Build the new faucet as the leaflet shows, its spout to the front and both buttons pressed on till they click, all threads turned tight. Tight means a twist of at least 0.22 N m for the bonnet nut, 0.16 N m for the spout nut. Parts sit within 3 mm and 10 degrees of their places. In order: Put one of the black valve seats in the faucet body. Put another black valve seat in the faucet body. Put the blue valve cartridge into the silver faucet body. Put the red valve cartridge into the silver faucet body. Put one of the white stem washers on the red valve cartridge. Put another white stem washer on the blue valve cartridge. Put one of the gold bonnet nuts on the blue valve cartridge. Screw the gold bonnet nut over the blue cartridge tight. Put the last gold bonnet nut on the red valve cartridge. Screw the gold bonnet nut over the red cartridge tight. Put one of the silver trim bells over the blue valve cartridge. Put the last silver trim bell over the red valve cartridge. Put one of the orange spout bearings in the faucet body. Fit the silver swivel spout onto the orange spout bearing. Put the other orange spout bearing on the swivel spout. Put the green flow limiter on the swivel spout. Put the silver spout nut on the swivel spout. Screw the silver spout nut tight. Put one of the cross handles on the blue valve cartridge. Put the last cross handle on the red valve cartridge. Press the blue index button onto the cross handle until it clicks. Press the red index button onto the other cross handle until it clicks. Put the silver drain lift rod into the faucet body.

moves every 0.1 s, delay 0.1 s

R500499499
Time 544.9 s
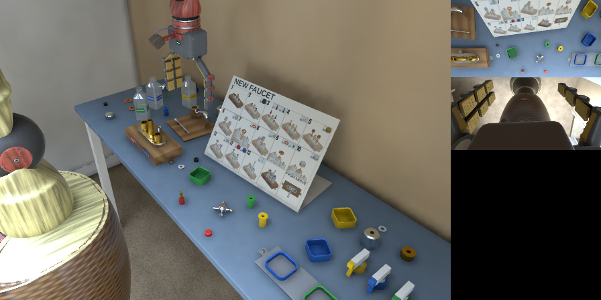C536 R478614460500600500565500424132e404497403

R500497502
R499495507500500500460
R498503516500500500460
R497518524500501500460
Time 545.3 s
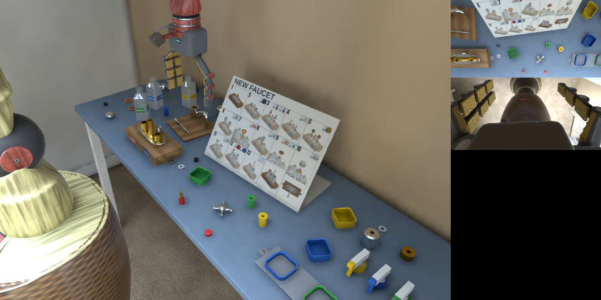C536 R478613462500600500565500424130e405497403

R497533531500501500460
R498541536501501500460
R497544538501500500460
R496544537501500500460
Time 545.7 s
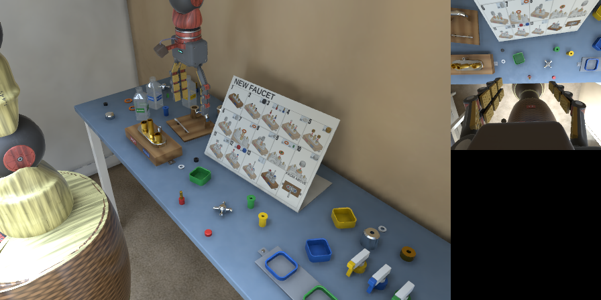C536 R477627476500600499564500423097e413499413

R496544537501501500460
R496545536501501500460
R497546535502501499465
R497547534502501499500
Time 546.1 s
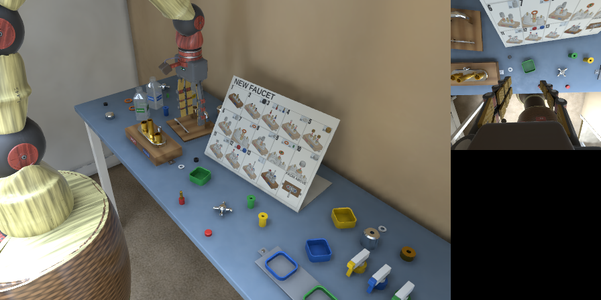C536 R476646491499600499563499423060e423507429

R497548532
R497550530
R498552526501501500500
R498554523
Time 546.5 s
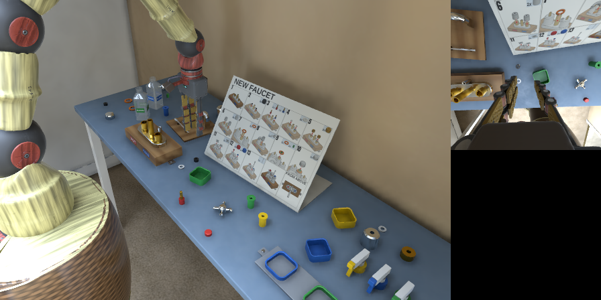C536 R475666504500600499563499422039e432518445

R499552518
R499548512
R499538506
R499527501
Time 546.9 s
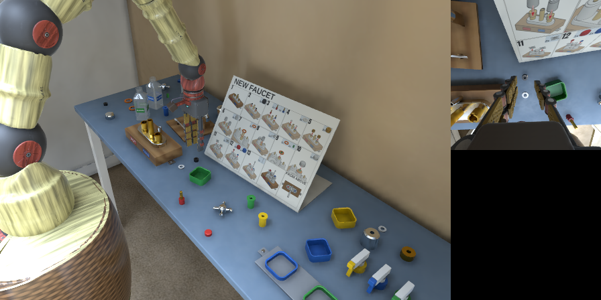C536 R474687512500600499562499422039e438531458

R500517499
R500510498
R500505499
R500501499
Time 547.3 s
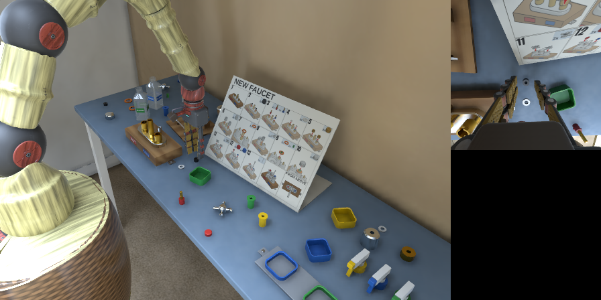C536 R474694512500600500562500422039e441537462

hold
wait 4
R500498498
R500497498
hold
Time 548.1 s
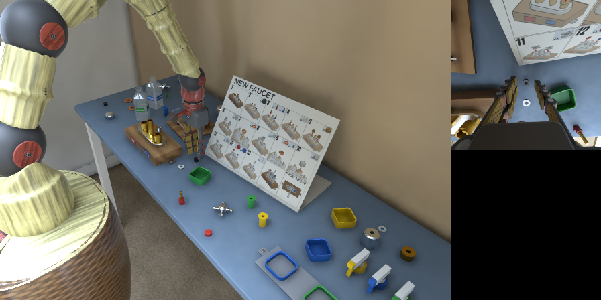C536 R474694512500600500562500422039e441538462

hold
R499498498500501500500
hold
R500499498500500500489
R500504498
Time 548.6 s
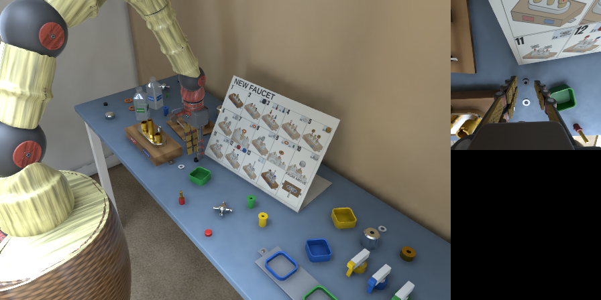C536 R474694512500600500561500421039e441537462

R499508498
R499511498501501500500
R499510499
R500506498
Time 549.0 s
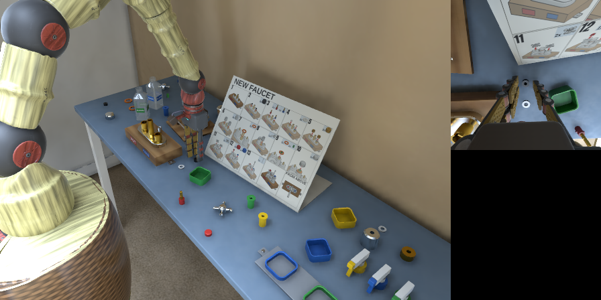C536 R474697511500600500561500421029e442539463

hold
hold
R499498499500500500482
hold
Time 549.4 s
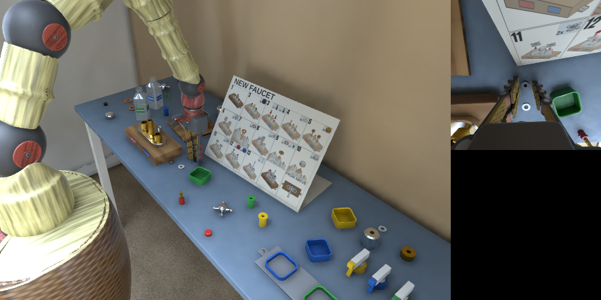C536 R474699511500600500561500421028e442541464

hold
hold
hold
hold
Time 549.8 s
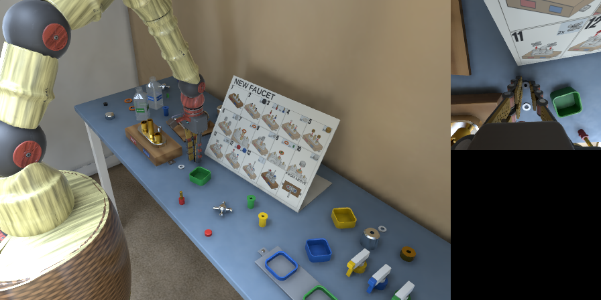C536 R474699511500600500561500421016e442541464

hold
hold
R500496499
R499489499
R497479500
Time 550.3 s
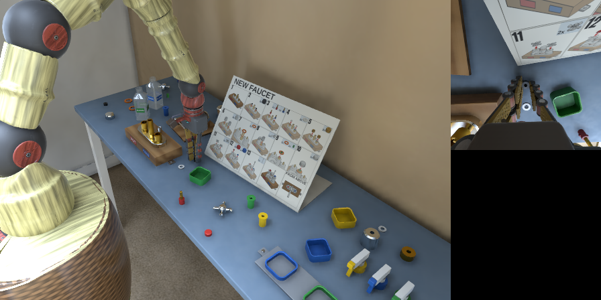C536 R474699511500600500561500421016e442541464

R488469503
R478463507
R467463512
R459466515
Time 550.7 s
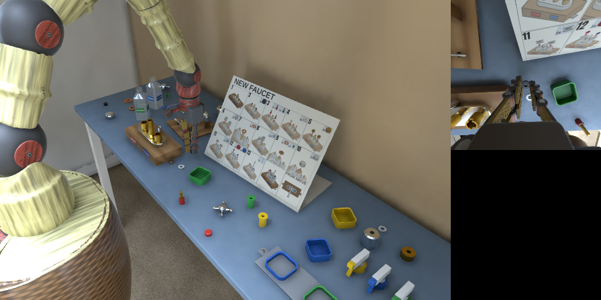C536 R470689513500600501561500421015e436533461

R454471517
R454475517
R457482516
R462489514
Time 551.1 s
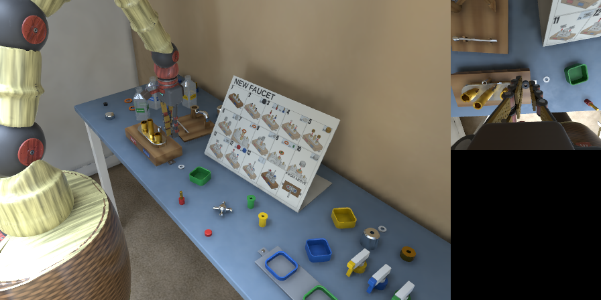C536 R452677520501600500561500421015e424525459

R473498510
R483505505
R493508501
R497507499
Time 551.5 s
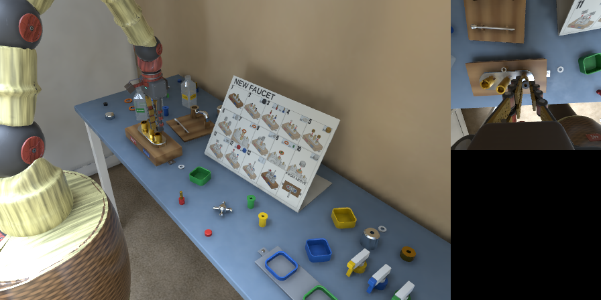C536 R440675525500600500561500421015e418525461

R499503499
hold
hold
hold
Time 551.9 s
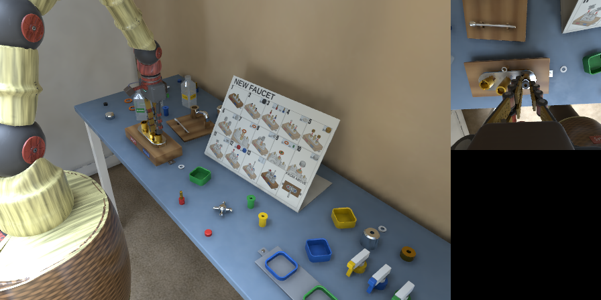C536 R440678525500600500561500421015e418526462

R500500498500500499500
R499501498
R499502498
R499501498
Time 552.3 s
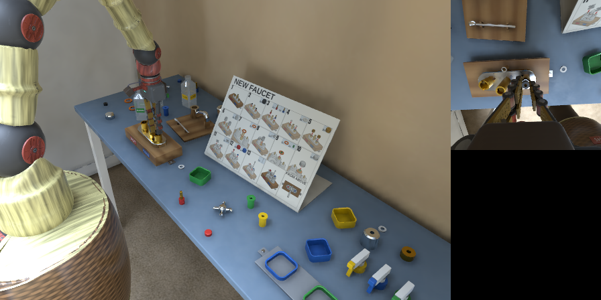C536 R439678525500600500561500421015e418526462

R500501498
R500500499
hold
R500499499
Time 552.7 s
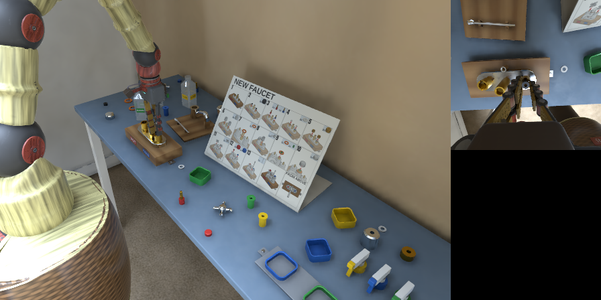C536 R439679525501600500561500421015e418527463

hold
hold
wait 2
R500499499501500500510
R500499499501500500507
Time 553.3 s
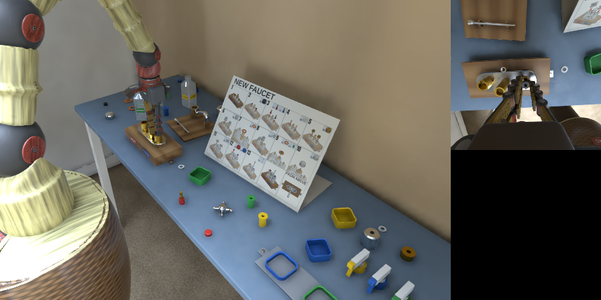C536 R439680525501600500561500421015e418527463

hold
hold
hold
hold
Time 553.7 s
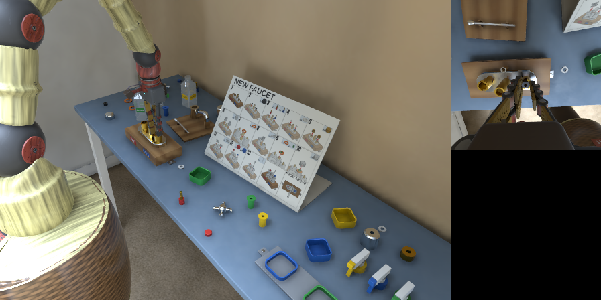C536 R439680525501600501561500421019e418527463

R500497498
R499490499
R497480500
R489470504
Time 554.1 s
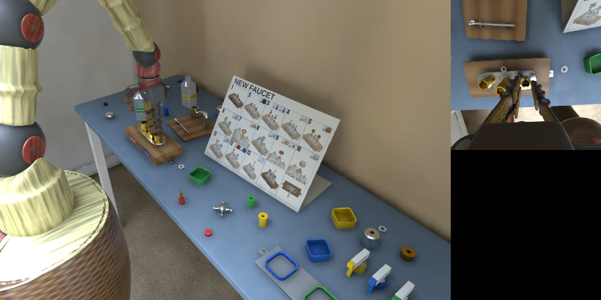C536 R439678525501600501561500421023e418526462

R478466508499500500516
R465472515
R455483520500499500500
R450496522
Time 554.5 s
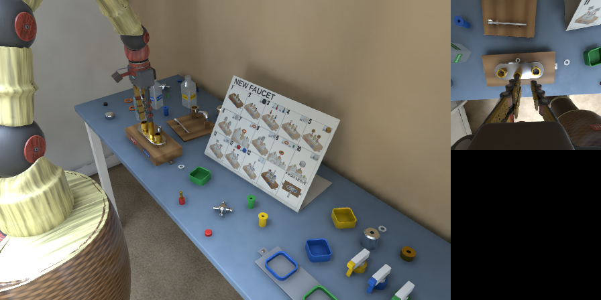C536 R426666531501600500561500421023e409521459

R451503521
R458512517
R468517513
R482519506
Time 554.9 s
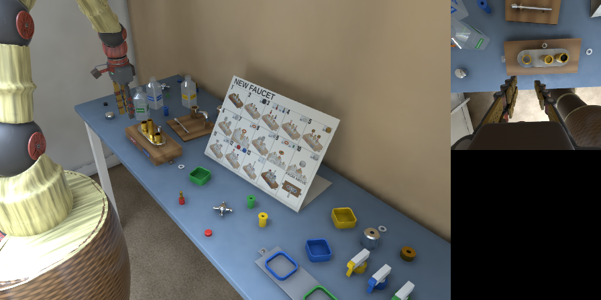C536 R411669538501600500562499421039e403523464

R492515503
R499508499
hold
hold
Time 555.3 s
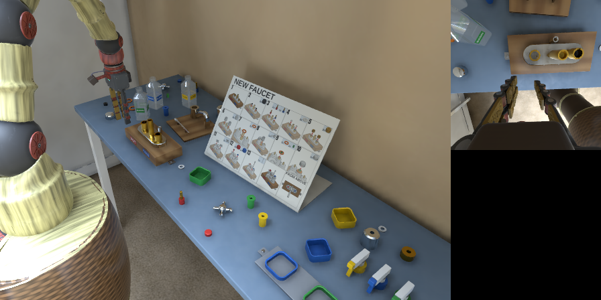C536 R407675540501600500562500421039e401528468

hold
hold
B501503500
B503510500
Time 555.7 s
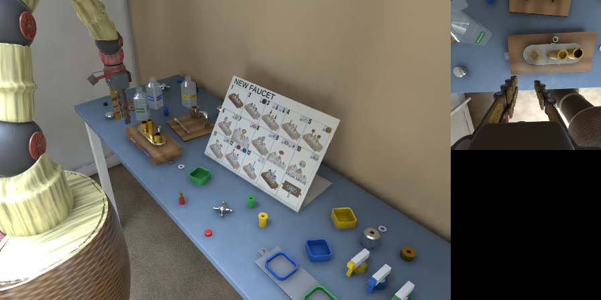C536 R407675540501600501562500421039e401528468

B507522500
B510534500
R498500502 B513545500
B516553500
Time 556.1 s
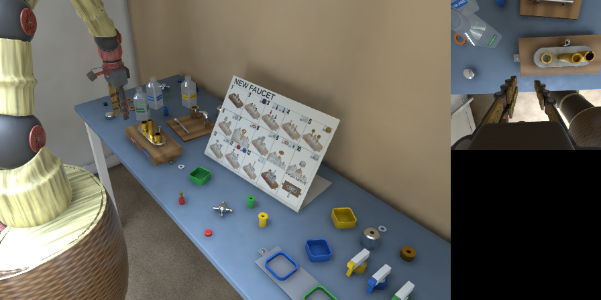C536 R403675549500600501562500421039e398528476

B519561500
B520565500
B520568500
B520567500
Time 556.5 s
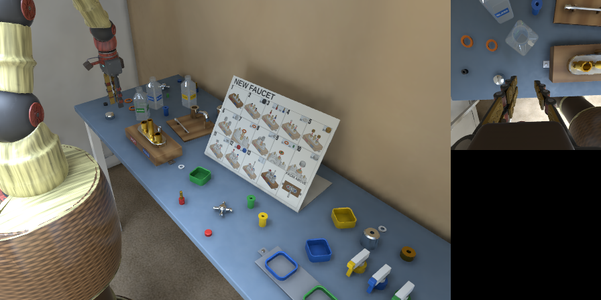C536 R393675573501600501562500421039e388528498

B520565500
B518560500
B516553500
B513544500
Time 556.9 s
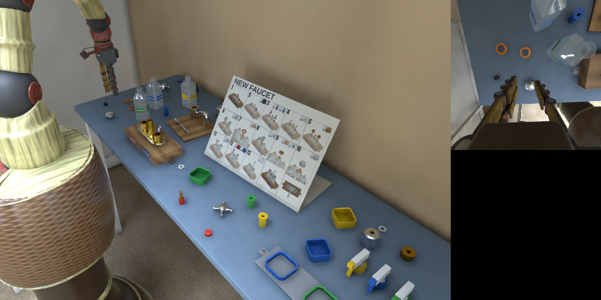C536 R382675598501600500562500421039e377527523

B510533500
B506522500
hold
hold
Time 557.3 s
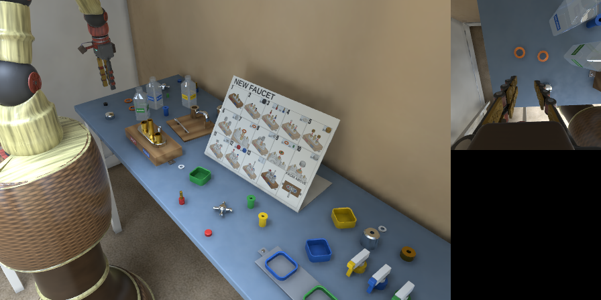C536 R377675609501600500562500421039e371527536

hold
hold
hold
hold
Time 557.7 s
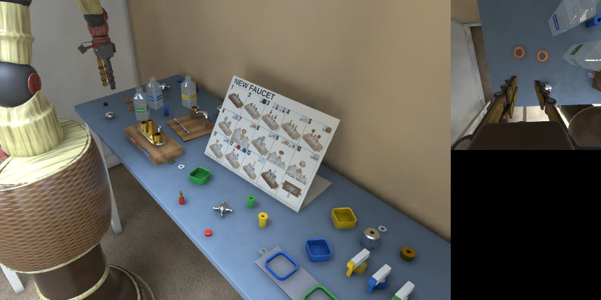C536 R377675608501600501562500421039e371527537

hold
hold
hold
R496495500
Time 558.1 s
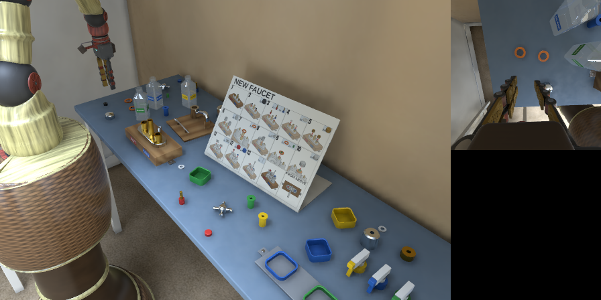C536 R377675609501600501562500421039e371528537

R490495504
R482506508
R477522510
R477535509
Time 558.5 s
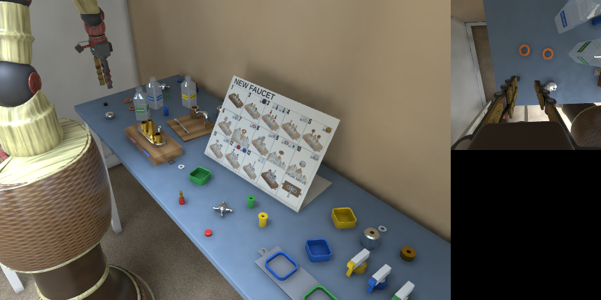C536 R372676611501600501562500421039e369528538

R482538508500499501500
R490532503
R496523500
R499513498
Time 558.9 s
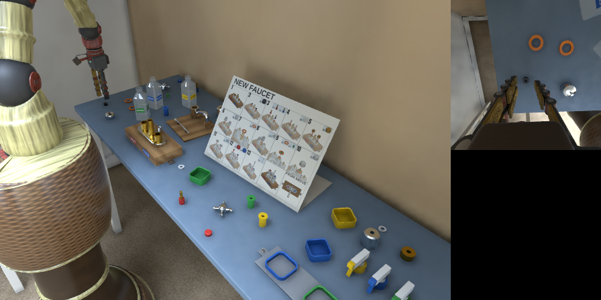C536 R366691614500600499562499422039e366539547

R499508498
hold
hold
hold
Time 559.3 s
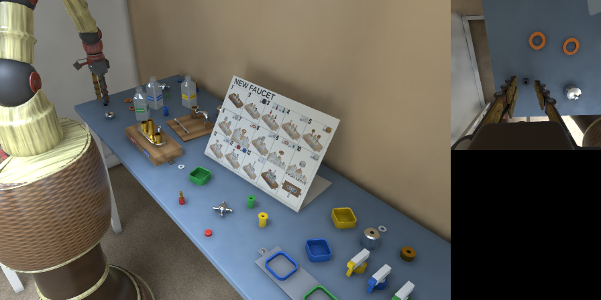C536 R366695614500600500562500422039e365542549

R501498499
hold
hold
R500503499500500500489
